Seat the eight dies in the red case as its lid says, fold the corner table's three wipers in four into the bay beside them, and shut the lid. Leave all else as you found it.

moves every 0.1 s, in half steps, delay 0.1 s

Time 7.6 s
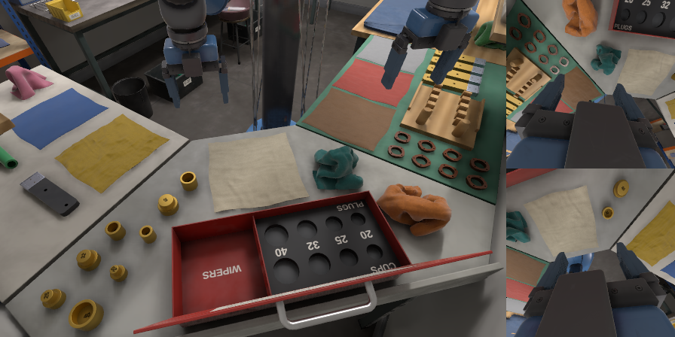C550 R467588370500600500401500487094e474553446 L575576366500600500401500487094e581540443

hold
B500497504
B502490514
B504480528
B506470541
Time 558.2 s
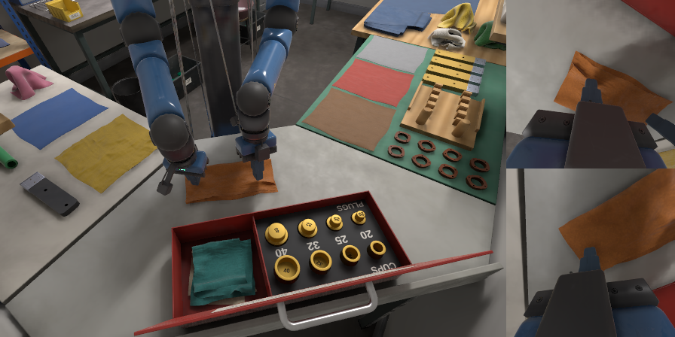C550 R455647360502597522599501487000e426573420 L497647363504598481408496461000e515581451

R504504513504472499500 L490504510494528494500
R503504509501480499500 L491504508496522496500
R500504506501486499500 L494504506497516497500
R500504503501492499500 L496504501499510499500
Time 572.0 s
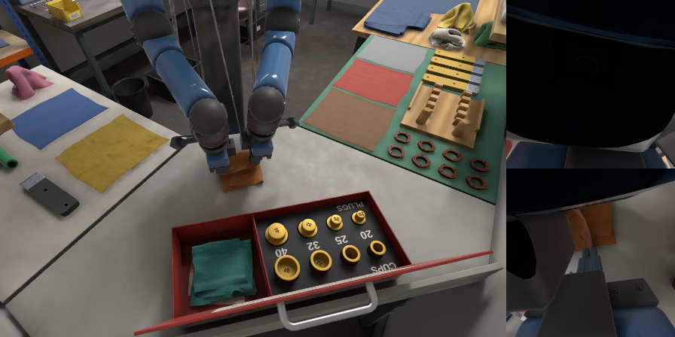C550 R472644365499597523519523405003e434571419 L495644373487597520481478596005e515578439

R503526486503500500500 L503526486503500500500
R500516494 L501514493
hold
hold
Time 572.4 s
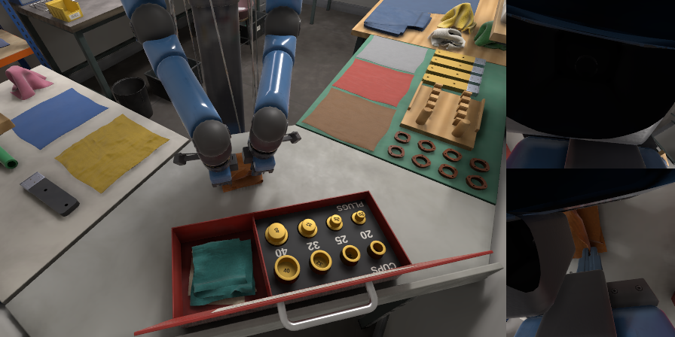C550 R473650361498596526519526405003e437565411 L496649369487596524481474595005e515576433

hold
hold
hold
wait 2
R500500500497500500510 L499502501497500500504
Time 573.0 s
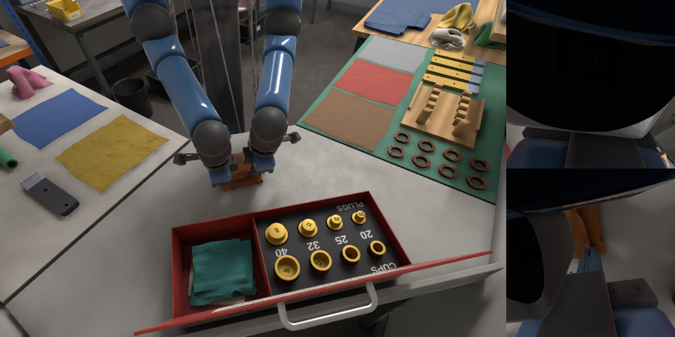C550 R473650361498597526519526405003e437565411 L496649369487596523481474595005e515576433

R501500499496500499513 L500502500496500499510
R501500499496500499500 L501502499494500500500
R500500497493500499515 L501504496492500500513
R501502493489500497500 L501502493489500497500
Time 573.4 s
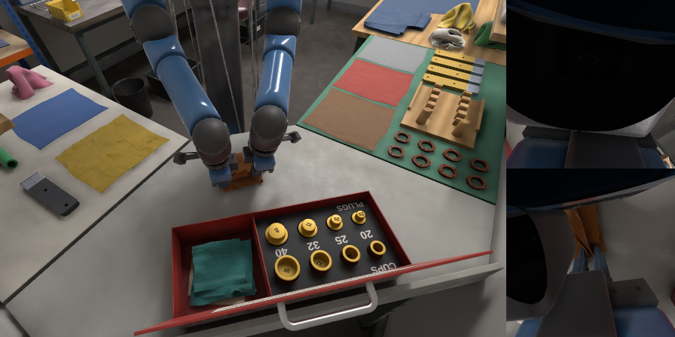C550 R473650361499597523519522404018e437566413 L496650369487597520481478596011e515576434

R503502492487500496500 L502500490487500496500
R504502490487502493500 L503500486486500497500
R504500487487502493500 L506502483486500497500
R503502486487500496500 L506502483486500497500
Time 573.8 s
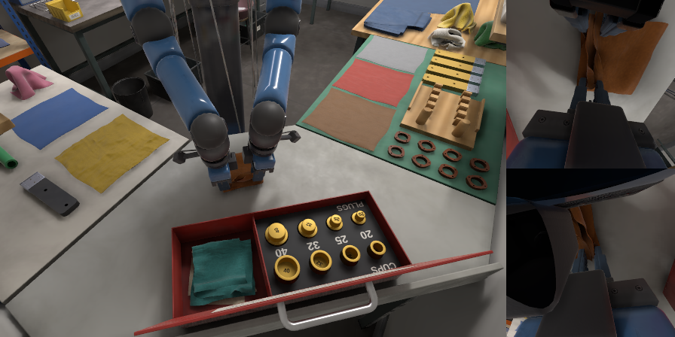C550 R474650359503599513519513403018e434569417 L497650366489599510481488597018e515577437

R504500484487500496500 L506500480487500498500
R504500484489500497500 L506498477489500497500
R504498482492500497500 L506498477490500498500
R506496483493500499500 L506496480493500499500
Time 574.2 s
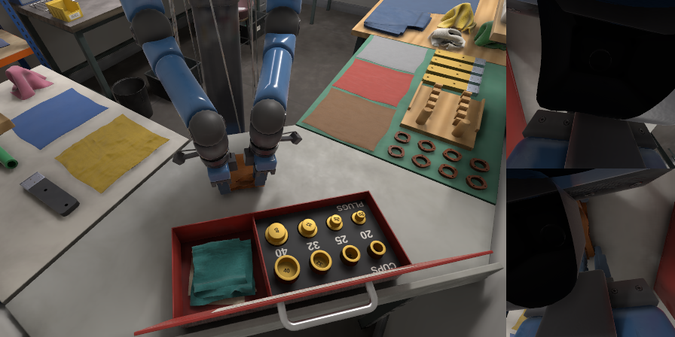C550 R474651355506600505520503402018e433571420 L498650361491600501481497598018e515578438

R504492484494500500505 L506492480494500500504
R503484489 L503484486497500500500
R501478496499500499519 L503478494499500499518
R500478506501500496500 L500476506500500500500
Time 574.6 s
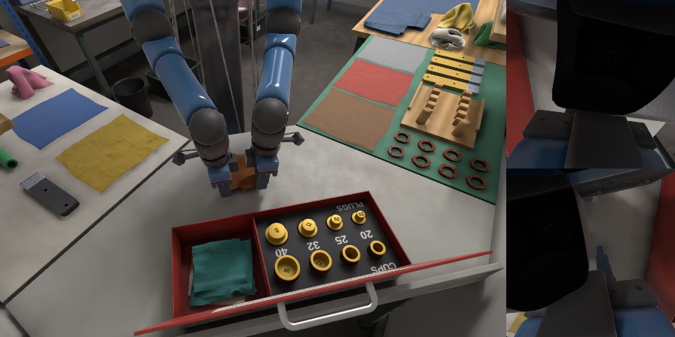C550 R475648352506600501520500402029e433570419 L499648358491600498481500598029e515577437

R497480517501500493500 L496478516500498503500
R494484528501498493500 L490486530499498504500
R491492542501496493500 L484494541497496506500
R491498548500494494500 L480498548499496507500
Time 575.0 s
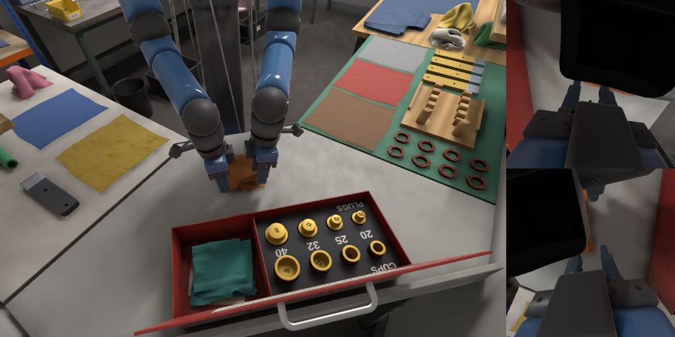C550 R475644356511599502521500402037e430573423 L497644362489599497480501598036e516579441

R491500551501494496500 L478500549500496506500
R489502552503494494500 L478502549500494506500
R491502551 L478504546500494506500
R492502541501496496500 L483502539499496504500
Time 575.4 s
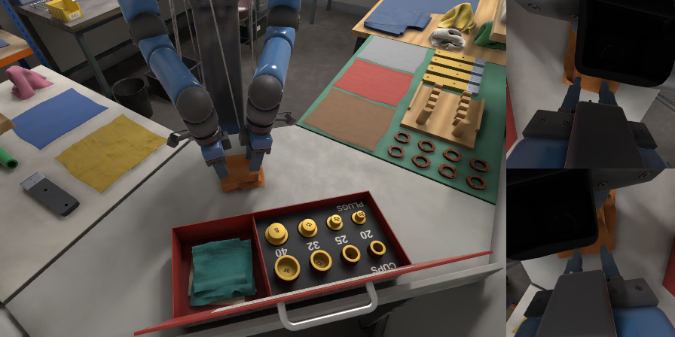C550 R472644368515599504525500403037e425578434 L493644373485599496476500597036e517581452

R494500528 L488500528
R497500514 L493502515501498501500
hold
R500502500
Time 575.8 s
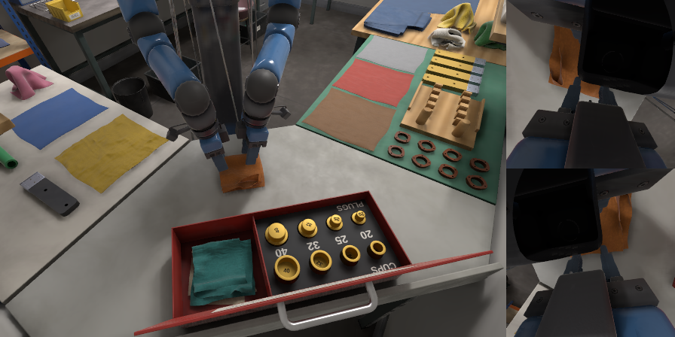C550 R472644373517599504526500403037e422579439 L490644378483599495474500596036e518582459

L501500499
hold
hold
R501504501500504500500 L501504499500504500500
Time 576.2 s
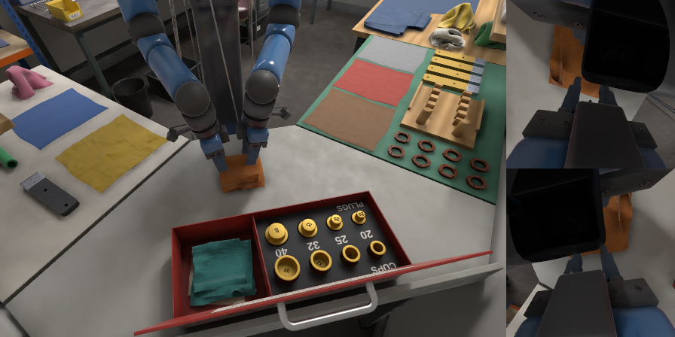C550 R472645373516599505526500403037e422579439 L491645378483599496474500596036e518582459

R504510501500508500500 L504508496500510500500
R506514503500512500500 L506512494499512501500
R507514504500514500500 L507514493499514501500
R507514504500514500500 L507516493500514500500
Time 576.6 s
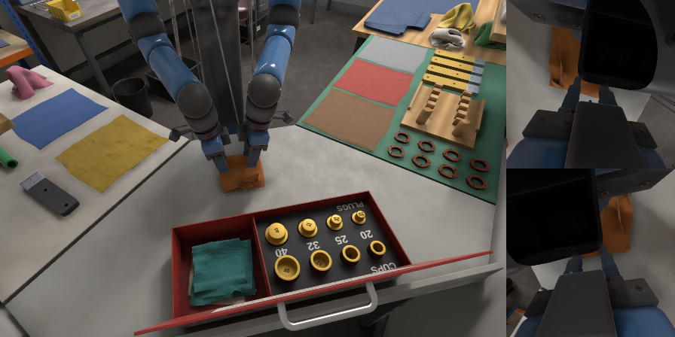C550 R472647374517599504519500402037e422580440 L492647377482598496481500598036e518581458

R507514504500512500500 L506514494499512499500
R504514504500508500500 L503514497499508499500
R501514501 L501514499500504500500
R500514500500502500500 L501514499
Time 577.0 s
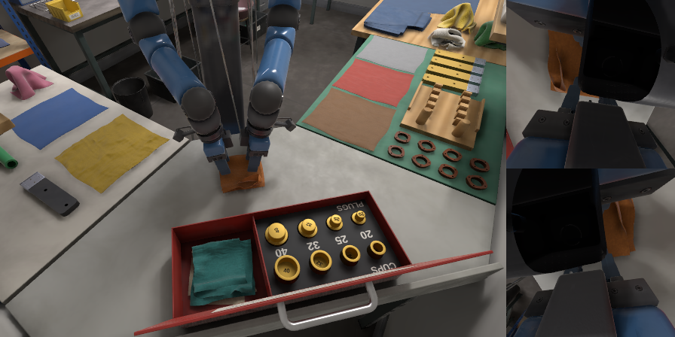C550 R474650374517599502512500401037e422580440 L493650376483598497489501599036e517581456

R501512501 L501512501
R498508510 L498508510
R494504520500498500500 L496502521
R493504530 L493502532500498500500
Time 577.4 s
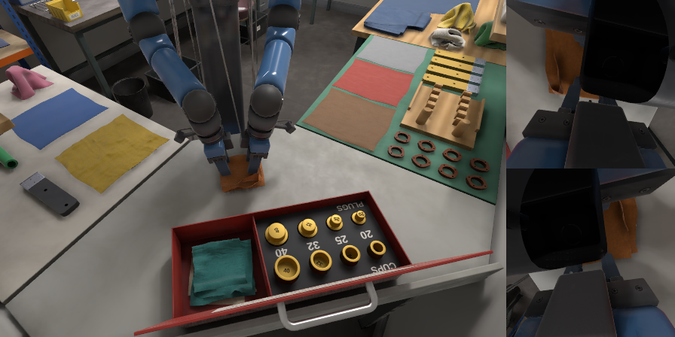C550 R474652375517599502511500401036e422580440 L492652377482598497489501599036e517581456

R490504535500496500500 L491502537
R488504539 L490502541501496499500
R488504542500496500500 L488502542
R490504544 L488502545500496500500
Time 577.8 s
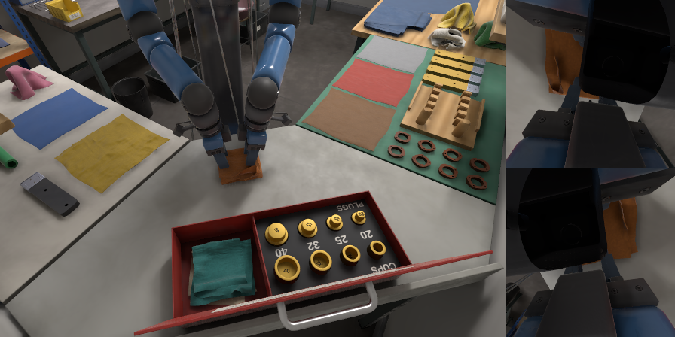C550 R472652383517599502513500401036e419581446 L491652385483599497486500599036e519582462

R488504545501496499500 L490502547
R488504545 L490502547501496501500
R488504545500496500500 L488502548501496501500
R488504545500496500500 L488502548
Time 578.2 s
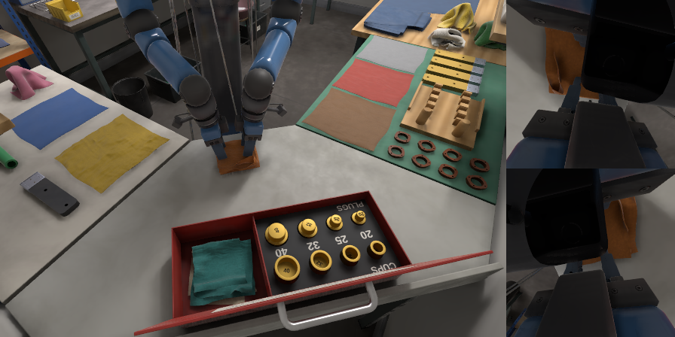C550 R470652392517598503516500401036e414582454 L488652395483598497484500599036e521582471

R488504542500496500500 L490502544500498500500
R488504539 L490502541500496500500
R490504535501496501500 L491502537
R491504531 L493504532501498501500
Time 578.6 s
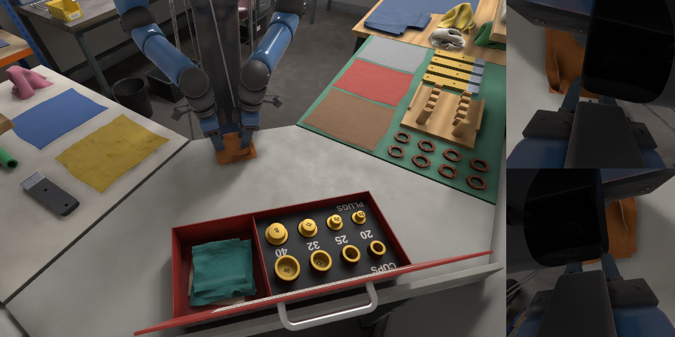C550 R467652400517599503518499402036e409582461 L486652404483598496482501598036e524581478

R493504527 L494502525501498501500
R496504516 L497502517500498500500
hold
hold
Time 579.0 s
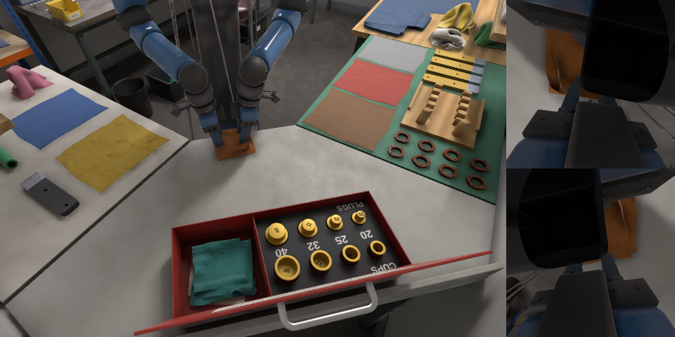C550 R466652405517599503519500402036e406581464 L485652408483598496481501598036e527580482

hold
R499492501 L500492503
R500480503 L500480503
R500472503499500499500 L500470503
R499470504496500499536 L499468504499500499536
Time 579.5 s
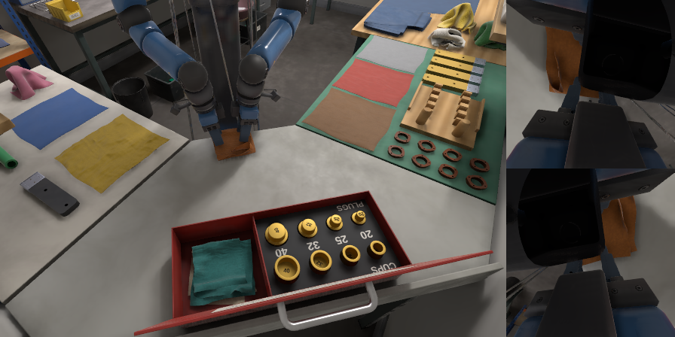C550 R466650405517599503519500402037e406581464 L485650408483598496481501598036e527580483

R496476507492500500500 L500478508493500496500
R494486511489500503500 L500488511489500494500
R494494514487500501500 L500494514487498493500
R496498513486500500500 L500496514487498493500
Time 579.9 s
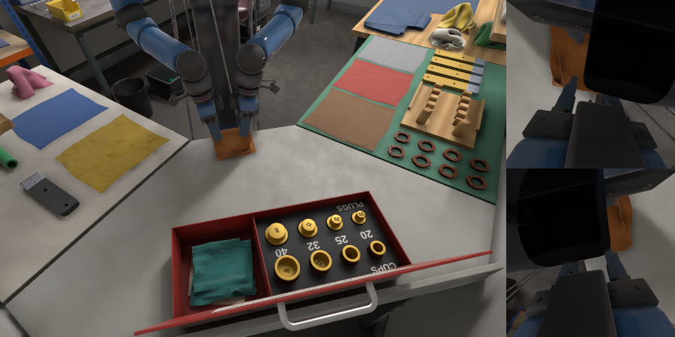C550 R465645406516599498519495402058e403581467 L485645410486599491481506598056e530579486

R493500513486500500500 L500498514486500494500
R493498513486500500500 L500500514487500496500
R494498511484502501500 L501500516489500494500
R496498513484502501500 L500498514487500493500
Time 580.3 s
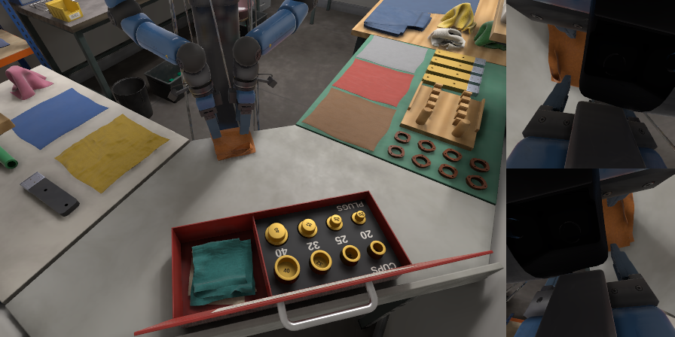C550 R464644409516598487519484403073e397579471 L485645413490598482480516597072e536577489

R494500514486500500500 L500498514486500494500
R493500513486500500500 L500500514486500494500
R493504513487500501500 L501504513489500494500
R496508510489500500500 L501508510490498496500
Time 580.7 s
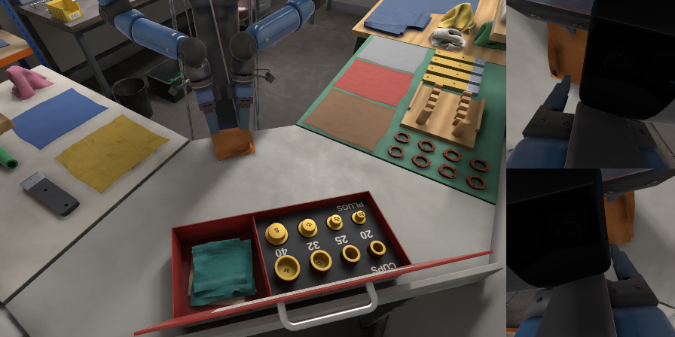C550 R463644412515596476519473406073e390578473 L485644416495596471481527594072e543575490

R497516506492500500500 L501516507494500497500
R499522504 L500522506496500499500
R499524501 L499524501
R500524500 L500526500
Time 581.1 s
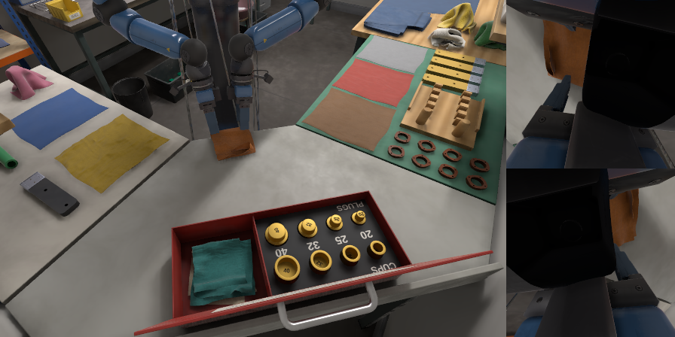C550 R462648414515594470519467407073e387577473 L485648418498594466482533593072e546575488

R500524500 L500524500
R500520500 L500520500
R500512500 L500512500
hold
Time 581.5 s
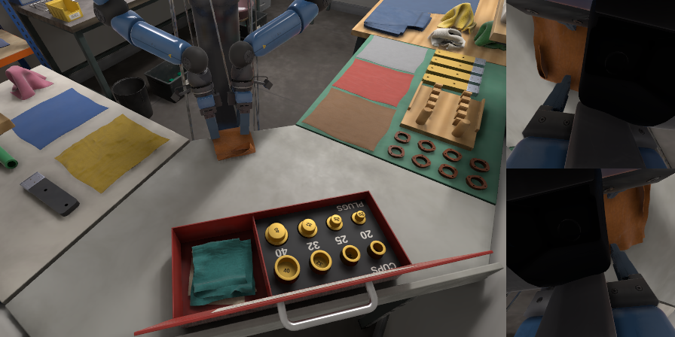C550 R462653414515594470519467407073e387577472 L485653418498594466481533593072e545575487

hold
hold
R502500487 L502498487
R503500475500500500496 L505498473500500500496
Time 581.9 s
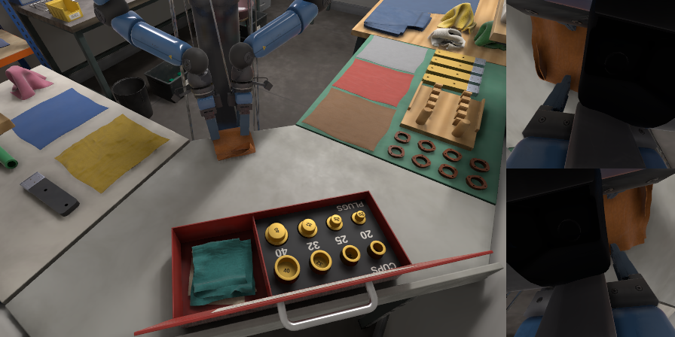C550 R462653413515594470519467407073e388577472 L485653418498594466482533593072e545575487

R505498473 L503498472
R503496477500500500481 L502498479501500499482
R502494487 L500494489
R499492496500500500485 L500492497500500500481
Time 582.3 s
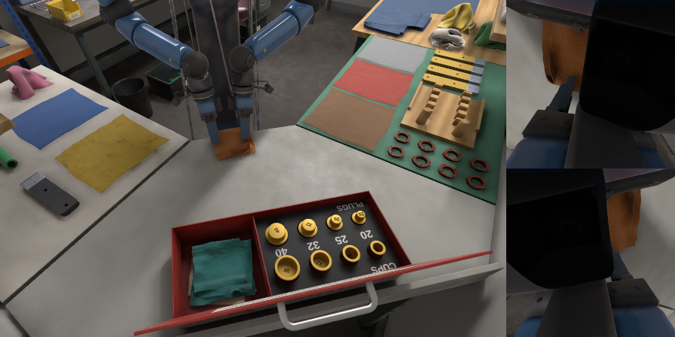C550 R463653408515594470519467407054e391578472 L486653412498594467482533593054e541576488

R499490501 L499492501
R499492504500500500486 L499492504500500500485
R499492507 L500492506
R499492507500502500486 L499492507500500500490
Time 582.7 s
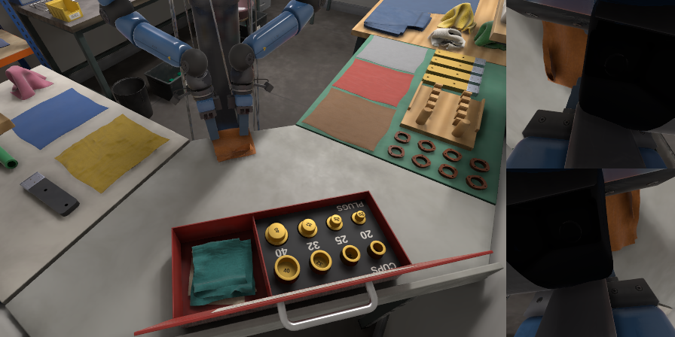C550 R462651408515594470519468407026e391578473 L486651413498594467482533593026e541576488

R497494508 L497494508500500500490
R497498511500500500494 L498496510500500500492
R497500511500498500494 L497498511500500500492
R497500511 L497500511
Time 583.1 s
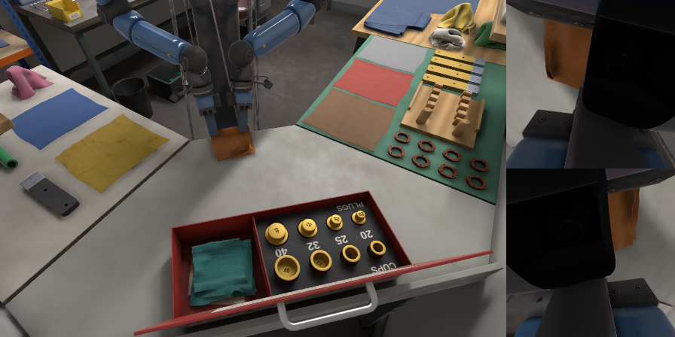C550 R462650411515594470518467407005e389578473 L485650415498594466482533593006e543576488

L499500507500500500495
L500500503
hold
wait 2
R501486493497502500500 L501486493496500499500
